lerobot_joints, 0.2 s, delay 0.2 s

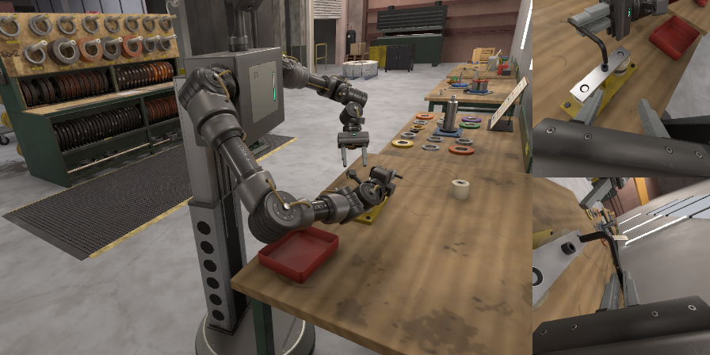R joints 42 26 -75 92 -1 11 147, 540 58 143, 32 95 0, 17 -6 98, 8. L joints 52 57 -70 131 -47 -15 -108, 407 154 136, 21 -68 -71, -96 -29 0, 60. Torso joints 855. Base. Camera 577 -1005 592, -38 83 -40, 92 39 -7
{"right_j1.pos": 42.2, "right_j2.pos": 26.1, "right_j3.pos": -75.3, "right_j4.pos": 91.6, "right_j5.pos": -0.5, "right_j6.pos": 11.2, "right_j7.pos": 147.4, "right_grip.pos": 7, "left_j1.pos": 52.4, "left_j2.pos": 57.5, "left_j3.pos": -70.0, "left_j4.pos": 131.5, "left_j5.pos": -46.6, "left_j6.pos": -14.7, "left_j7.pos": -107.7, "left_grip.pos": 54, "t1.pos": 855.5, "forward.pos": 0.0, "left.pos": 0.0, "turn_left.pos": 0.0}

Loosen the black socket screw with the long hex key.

{"right_j1.pos": 41.8, "right_j2.pos": 25.8, "right_j3.pos": -75.4, "right_j4.pos": 90.7, "right_j5.pos": -0.5, "right_j6.pos": 11.8, "right_j7.pos": 147.0, "right_grip.pos": 0, "left_j1.pos": 52.4, "left_j2.pos": 57.5, "left_j3.pos": -70.0, "left_j4.pos": 131.5, "left_j5.pos": -46.6, "left_j6.pos": -14.7, "left_j7.pos": -107.7, "left_grip.pos": 54, "t1.pos": 855.5, "forward.pos": 0.0, "left.pos": 0.0, "turn_left.pos": 0.0}
